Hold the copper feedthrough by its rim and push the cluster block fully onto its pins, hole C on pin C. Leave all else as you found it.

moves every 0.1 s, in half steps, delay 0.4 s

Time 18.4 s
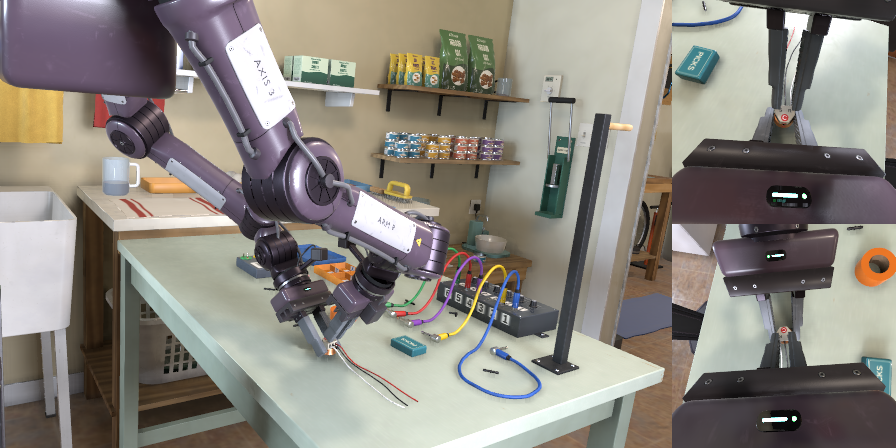C512 R508603491461585535567500575026e490523409 L508611491553569451434499425027e408520526

R499506498500500500500
R498510497
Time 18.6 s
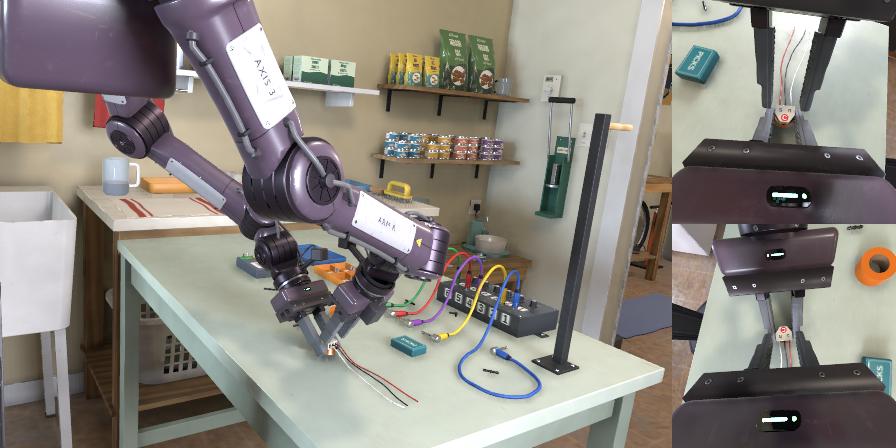C512 R508603491461585535567500575033e490523409 L508611491553569451434499425027e408520526

R498512497
R498508497
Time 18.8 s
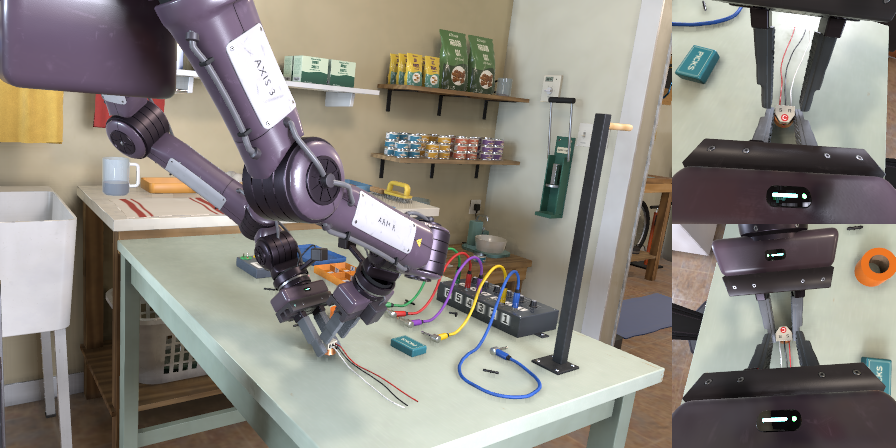C512 R508603491461585535566500575033e490523409 L508611491553569451434499425027e408520526

hold
hold
